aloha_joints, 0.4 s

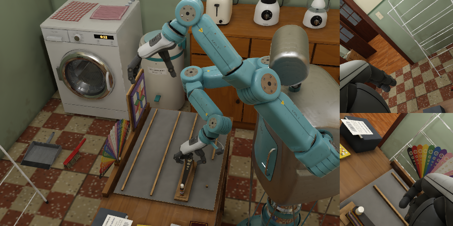R joints 88 16 -95 121 46 -105 113, 415 -28 157, 0 0 -100, 98 -19 0, 32, tips 16 14 108, 16 79 109, 6 44 74. L joints 142 -14 -47 11 51 -105 22, 534 51 636, 0 0 -100, -100 0 0, 96, tips 15 12 123, 21 -106 124, 4 -106 125. Torso joints 313. Base. Camera 574 944 1225, -7 -77 -63, -99 12 -4
[2.481, -0.237, -0.823, 0.193, 0.885, -1.830, 0.388, 1.00, 0.015, 0.012, 0.123, 0.021, -0.106, 0.124, 0.004, -0.106, 0.125, 1.541, 0.281, -1.650, 2.117, 0.795, -1.828, 1.968, 0.34, 0.016, 0.014, 0.108, 0.016, 0.079, 0.109, 0.006, 0.044, 0.074, 0.313, 0.000, 0.000, 0.000]

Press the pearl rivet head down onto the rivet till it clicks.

done
